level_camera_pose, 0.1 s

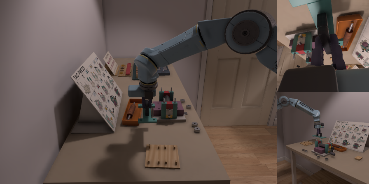R 30 389 740, 0 98 20, -100 0 1, 12. Base. Camera 529, -1 41 91, 100 3 0
R508597435500598520400500501012 B500500500

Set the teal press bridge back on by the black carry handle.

R515593446500598520400500501000
